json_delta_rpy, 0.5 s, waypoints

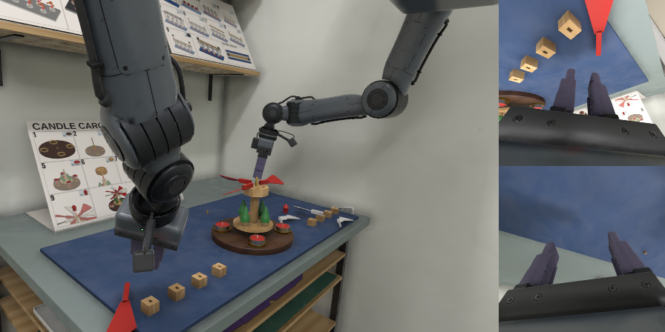R 518 -234 970, 14 10 -98, -57 82 0, 74. L 303 347 937, 47 -25 -85, 73 64 22, 22. Base. Camera -136 644 1203, 61 -77 -19, -77 -63 7

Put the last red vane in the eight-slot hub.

{"right": {"position": {"x": 0.2, "y": -0.1, "z": 0.1}}, "left": {"position": {"x": -10.0, "y": 42.1, "z": -17.4}, "rotation": {"roll": -7.0, "pitch": 1.7, "yaw": 14.0}}, "base": {"forward": 0.1, "left": 0.0, "turn_left": 0.0}}
